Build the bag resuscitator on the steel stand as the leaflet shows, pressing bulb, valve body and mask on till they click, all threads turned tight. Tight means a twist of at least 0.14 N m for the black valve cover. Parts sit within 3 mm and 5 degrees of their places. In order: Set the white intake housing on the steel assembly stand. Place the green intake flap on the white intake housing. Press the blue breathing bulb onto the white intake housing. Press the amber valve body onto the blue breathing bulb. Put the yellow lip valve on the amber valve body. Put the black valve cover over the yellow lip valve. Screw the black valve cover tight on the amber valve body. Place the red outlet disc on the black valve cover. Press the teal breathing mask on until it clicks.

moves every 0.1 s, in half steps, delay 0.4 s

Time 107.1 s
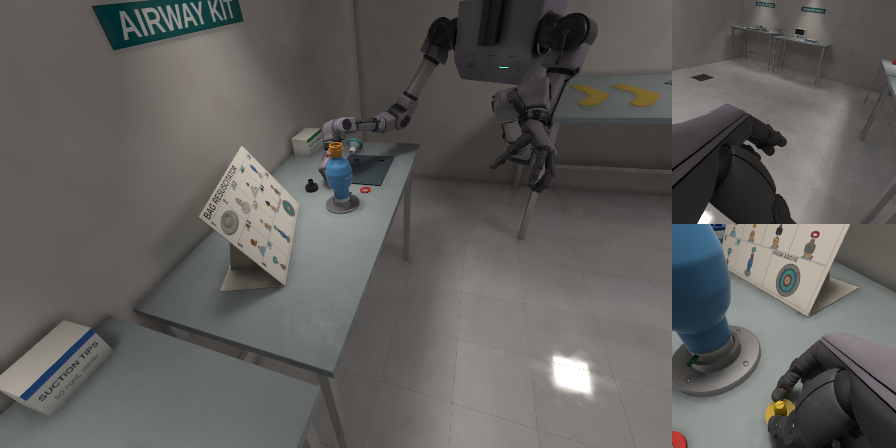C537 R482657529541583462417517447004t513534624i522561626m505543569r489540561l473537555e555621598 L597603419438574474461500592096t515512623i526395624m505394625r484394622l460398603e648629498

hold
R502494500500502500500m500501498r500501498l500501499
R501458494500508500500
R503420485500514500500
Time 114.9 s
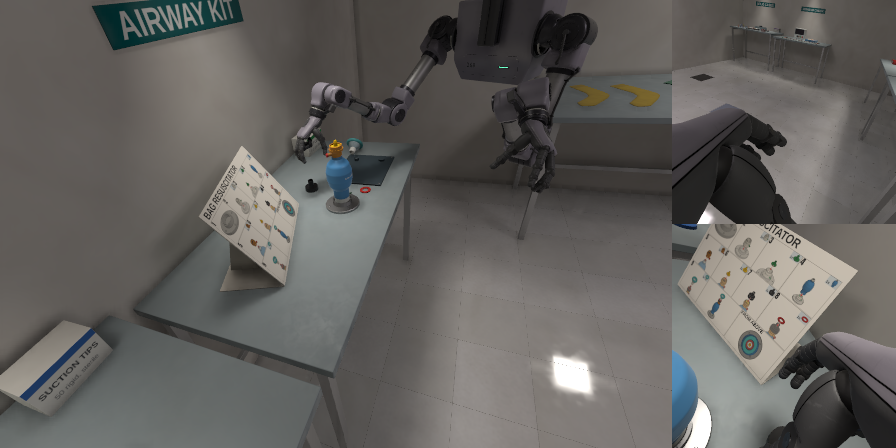C537 R464624522513598484410505456073t515504625i525593626m505591625r489540567l473537560e545607574 L597603419438574474461500592096t515512623i526395624m505394625r484394622l460398603e648629498

R483546518510486510500
R493516506
hold
hold
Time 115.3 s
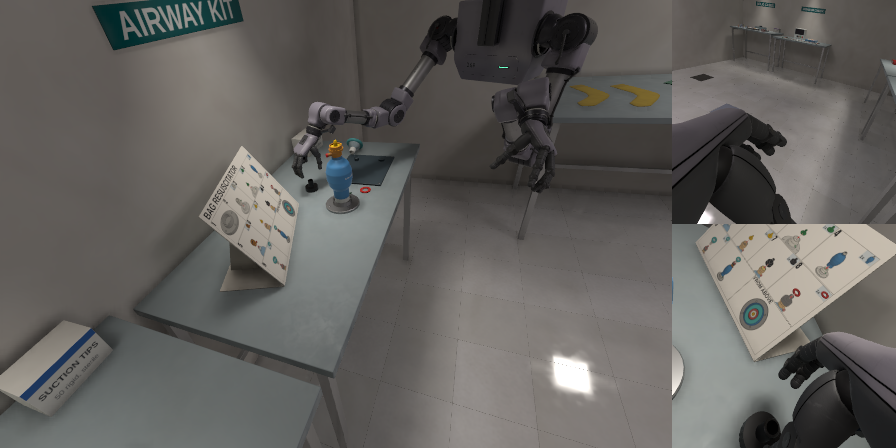C537 R456642528503600497420501440074t515502625i525591625m505591625r489540567l473537560e545609578 L597603419438574474461500592096t515512623i526395624m505394625r484394622l460398603e648629498

hold
hold
R502524500
R502546502498500500500
R502552502
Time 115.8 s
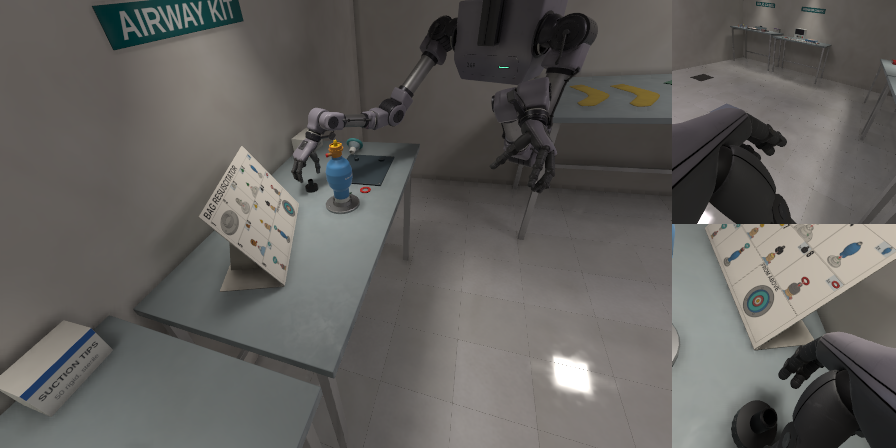C537 R455646530500600500423500437074t515502625i525591625m505591625r489540567l473537560e545609579 L597603419438574474461500592096t515512623i526395624m505394625r484394622l460398603e648629498

R500542502
R500534500
R500530500
R500520500
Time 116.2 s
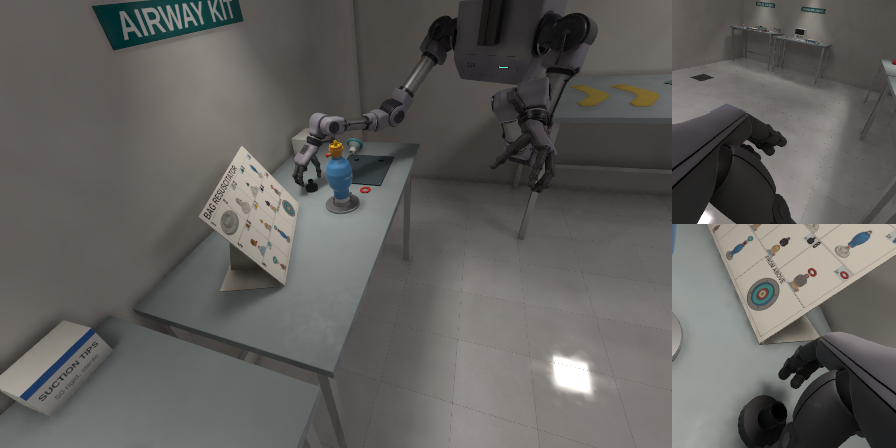C537 R455652530500600500423500437074t515502625i525591625m505591625r489540567l473537560e546610580 L597603419438574474461500592096t515512623i526395624m505394625r484394622l460398603e648629498

hold
hold
hold
Rt500502500i500495500m500497500
